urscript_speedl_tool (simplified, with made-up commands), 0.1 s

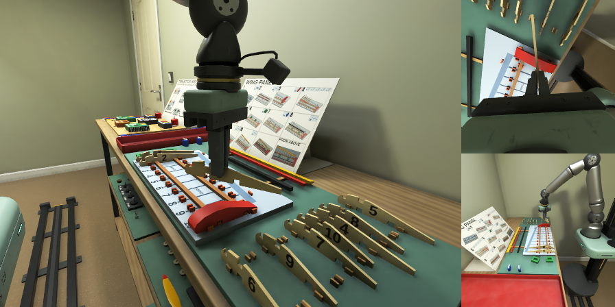R -16 131 340, 0 100 0, -46 0 -89, 3. Camera 250, 0 30 95, 100 -1 0

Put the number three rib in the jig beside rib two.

speedl(in_tool([-0.215, -0.172, -0.003, -0.01, 0.00, -1.01]), a=5)
rq_move(255)
